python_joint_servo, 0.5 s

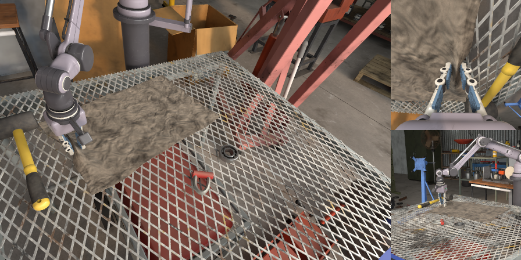R joints -4 68 133 -5 94 -51, 581 16 23, -7 -10 -99, 81 -58 0, 19. Camera 944 345 553, -70 -1 -72, -14 98 13
arm.servo_j([-0.066, 1.181, 2.327, -0.093, 1.644, -0.884])
arm.gripper.move(0.019)

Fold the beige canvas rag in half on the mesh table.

arm.servo_j([-0.062, 1.193, 2.329, -0.094, 1.642, -0.882])
arm.gripper.move(0.005)
